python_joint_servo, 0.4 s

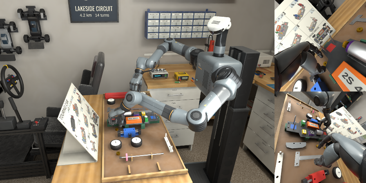R joints 76 82 -80 125 89 -40 6, 533 -135 135, 0 0 -100, 58 82 0, 23, tips 17 19 124, 26 74 125, 6 44 75, -13 40 66. L joints 45 40 -46 90 37 -65 38, 685 130 52, 0 0 -100, -98 22 0, 18, tips 17 -22 124, 26 -70 125, 6 -44 74, -13 -40 67. Torso joints 663. Base. Camera 670 1166 737, -10 -91 -41, -99 10 1
right.servo_j([1.324, 1.432, -1.396, 2.184, 1.545, -0.692, 0.109])
right.gripper.move(0.023)
right.move_thumb(0.017, 0.019, 0.124)
right.move_index(0.026, 0.074, 0.125)
right.move_middle(0.006, 0.044, 0.075)
right.move_ring(-0.013, 0.040, 0.066)
left.servo_j([0.788, 0.690, -0.805, 1.578, 0.645, -1.135, 0.670])
left.gripper.move(0.018)
left.move_thumb(0.017, -0.022, 0.124)
left.move_index(0.026, -0.070, 0.125)
left.move_middle(0.006, -0.044, 0.074)
left.move_ring(-0.013, -0.040, 0.067)
torso.move(0.663)
base.move(0.000, 0.000, 0.000)

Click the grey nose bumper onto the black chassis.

right.move_thumb(0.017, 0.020, 0.124)
right.move_ring(-0.013, 0.041, 0.066)
left.servo_j([0.761, 0.669, -0.825, 1.542, 0.612, -1.085, 0.672])
left.move_index(0.026, -0.071, 0.125)
